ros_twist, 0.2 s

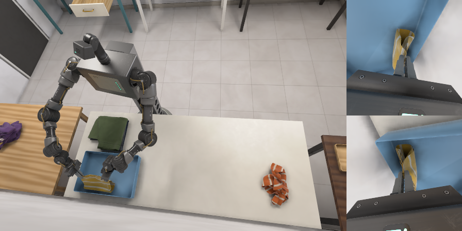R 723 -97 922, 36 44 -82, -87 -15 -47, 4. L 687 89 923, 49 -30 -82, 87 15 47, 5. Base. Camera 662 746 2270, -37 -23 -90, -30 95 -12

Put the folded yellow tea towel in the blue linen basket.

right_twist: {linear: {x: -0.069, y: -0.016, z: -0.062}, angular: {x: 0.00, y: -0.05, z: -0.01}}
right_gripper: {position: 0.000}
left_twist: {linear: {x: -0.070, y: -0.015, z: -0.061}, angular: {x: 0.01, y: -0.04, z: 0.00}}
left_gripper: {position: 0.007}
cmd_vel: {linear: {x: 0.000, y: 0.000}, angular: {z: 0.00}}
